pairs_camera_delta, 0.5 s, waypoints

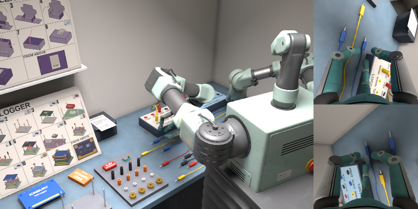R 409 -33 1812, 17 34 93, -19 93 -30, 31, tips 0 -23 146, 21 12 146, -21 12 147. L 36 116 1544, -67 67 32, -74 -55 -39, 31, tips 0 24 147, 21 -11 147, -20 -12 147. Base. Camera 910, 0 -87 -49

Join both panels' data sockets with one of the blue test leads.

R: position x=+7 y=-2 z=+35 rotation rx=-0.1 ry=+0.0 rz=+0.1 thumb thumb_x=+0 thumb_y=+0 thumb_z=+0 index index_x=+0 index_y=+0 index_z=+0 middle middle_x=+1 middle_y=-1 middle_z=+0 | L: position x=-32 y=+18 z=+6 rotation rx=+0.1 ry=+0.0 rz=-0.1 grip=+1 thumb thumb_x=+0 thumb_y=+0 thumb_z=+0 index index_x=+0 index_y=+0 index_z=+0 middle middle_x=+0 middle_y=+0 middle_z=+0
